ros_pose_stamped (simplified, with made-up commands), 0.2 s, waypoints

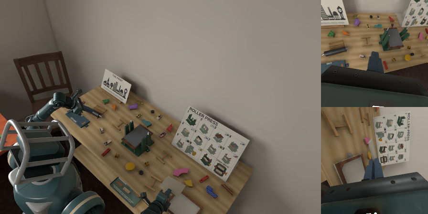R 426 -366 147, 89 17 -42, 42 6 91, 4. L 451 273 279, 66 -25 -71, -36 -93 0, 0. Base. Camera -66 -661 1298, 57 44 -69, 65 -76 5
right_pose: {position: {x: 0.4258, y: -0.3664, z: 0.1473}, orientation: {x: 0.543, y: 0.645, z: 0.417, w: 0.339}}
right_gripper: {position: 0.0037}
left_pose: {position: {x: 0.4511, y: 0.2733, z: 0.2788}, orientation: {x: 0.909, y: -0.168, z: 0.374, w: 0.069}}
left_gripper: {position: 0.0000}
base: {forward: 0.0000, left: 0.0000, turn_left: 0.000}

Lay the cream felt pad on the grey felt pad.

right_pose: {position: {x: 0.4271, y: -0.3643, z: 0.1491}, orientation: {x: 0.543, y: 0.645, z: 0.417, w: 0.340}}
right_gripper: {position: 0.0003}
left_pose: {position: {x: 0.4516, y: 0.2745, z: 0.2780}, orientation: {x: 0.909, y: -0.172, z: 0.374, w: 0.070}}
